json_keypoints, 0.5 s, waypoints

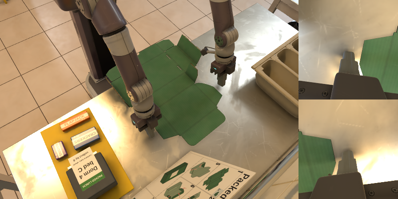R 644 -187 26, 33 -1 -94, 1 -100 2, 0. L 641 200 25, 32 2 -95, 2 -100 -1, 0. Base. Camera 839 -371 776, -36 31 -88, 60 80 4
{"right": {"points": [604.9, -184.9, 138.8, 644.3, -176.6, 25.3, 644.5, -196.6, 25.7]}, "left": {"points": [602.2, 197.6, 138.4, 641.2, 189.7, 24.7, 640.9, 209.7, 25.0]}, "base": [0.0, 0.0, 0.000]}

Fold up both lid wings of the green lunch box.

{"right": {"points": [610.2, -175.3, 126.7, 649.5, -166.9, 13.2, 649.6, -186.9, 13.5]}, "left": {"points": [606.5, 188.2, 126.7, 645.5, 180.2, 13.1, 645.2, 200.6, 13.3]}}
